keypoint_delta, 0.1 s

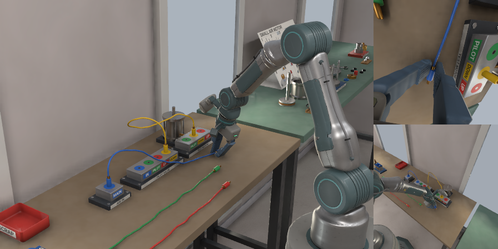R 106 803 1654, -21 94 28, -60 -35 72, 11. Camera 1664, 0 39 92, 100 0 0

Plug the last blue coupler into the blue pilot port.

R499502499498497505503500498
